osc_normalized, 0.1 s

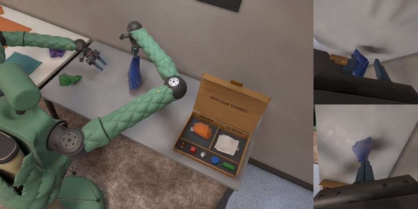R 816 -176 1115, 0 0 -100, 90 43 0, 2. L 773 63 960, 11 -71 -70, 99 16 0, 50. Base. Camera -353 -814 2258, 58 23 -78, 42 -91 4

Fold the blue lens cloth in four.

[-0.004, -0.007, 0.038, 0.000, 0.001, 0.115, 1.00, -0.002, -0.003, 0.016, -0.023, -0.011, 0.001, 0.08, 0.000, 0.000, 0.000]
